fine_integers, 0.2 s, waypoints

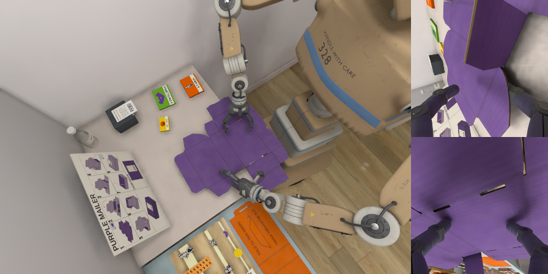R 385 -57 19, 20 49 -85, -94 33 -2, 82, tips 0 -50 145, 0 48 147. L 529 120 48, 45 -70 -56, -22 52 -83, 62, tips 0 40 146, 0 -38 146. Base. Camera 603 254 971, -7 -34 -94, -92 39 -7
38519,-5651,1941,-15343,21500,4120,8206,0,-5032,14531,0,4835,14691,52901,12000,4802,-5925,24609,-12753,6176,0,4022,14587,0,-3814,14626,0,0,0

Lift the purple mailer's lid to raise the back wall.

38288,-5739,1098,-15573,21780,4252,8333,0,-4851,14552,0,5161,14732,52560,11918,5350,-4779,24663,-12692,5917,0,3736,14662,0,-3817,14632,6,-7,-1
